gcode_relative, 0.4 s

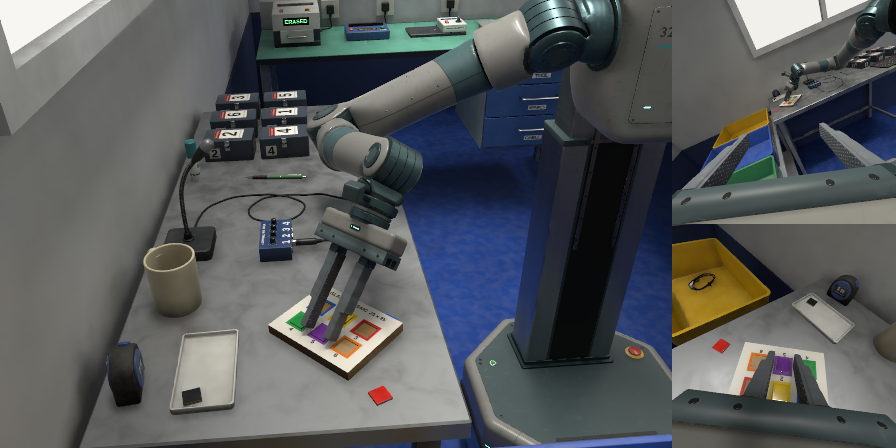R 438 -671 36, 46 -47 -76, -71 -70 0, 34. L 526 24 254, -8 -95 -31, -96 15 -23, 128. Camera 1110 -669 615, -86 3 -52, 6 100 -4

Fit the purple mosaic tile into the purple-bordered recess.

T1 G91 G1 X-1.0 Y0.7 Z14.8 A0.1 B0.1 C0.0 S50.0
